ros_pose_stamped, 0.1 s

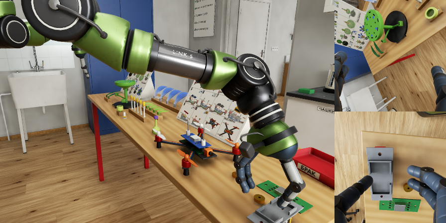R 445 -500 863, 0 0 -100, -2 100 0, 54, tips 0 -36 145, 12 34 146, -12 35 147. L 482 493 1065, 59 41 -70, -58 -39 -72, 126, tips 0 75 145, 12 -74 147, -12 -74 147. Base. Camera 47 -690 1148, 59 76 -27, 79 -62 -1
right_pose: {position: {x: 0.4455, y: -0.4997, z: 0.8632}, orientation: {x: 0.008, y: -1.000, z: -0.001, w: 0.001}}
right_gripper: {position: 0.0536}
right_thumb: {thumb_x: 0.0000, thumb_y: -0.0360, thumb_z: 0.1450}
right_index: {index_x: 0.0115, index_y: 0.0345, index_z: 0.1464}
right_middle: {middle_x: -0.0115, middle_y: 0.0350, middle_z: 0.1468}
left_pose: {position: {x: 0.4820, y: 0.4933, z: 1.0652}, orientation: {x: -0.815, y: 0.430, z: -0.180, w: 0.345}}
left_gripper: {position: 0.1261}
left_thumb: {thumb_x: 0.0000, thumb_y: 0.0752, thumb_z: 0.1454}
left_index: {index_x: 0.0115, index_y: -0.0741, index_z: 0.1465}
left_middle: {middle_x: -0.0115, middle_y: -0.0741, middle_z: 0.1465}
base: {forward: 0.0000, left: 0.0000, turn_left: 0.000}

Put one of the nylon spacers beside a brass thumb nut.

right_pose: {position: {x: 0.4648, y: -0.4559, z: 0.8806}, orientation: {x: 0.111, y: -0.994, z: -0.006, w: 0.000}}
right_gripper: {position: 0.0543}
right_thumb: {thumb_x: 0.0000, thumb_y: -0.0362, thumb_z: 0.1450}
right_index: {index_x: 0.0115, index_y: 0.0348, index_z: 0.1465}
right_middle: {middle_x: -0.0115, middle_y: 0.0357, middle_z: 0.1469}
left_pose: {position: {x: 0.4821, y: 0.4934, z: 1.0651}, orientation: {x: -0.815, y: 0.430, z: -0.180, w: 0.345}}
base: {forward: 0.0001, left: 0.0000, turn_left: 0.000}
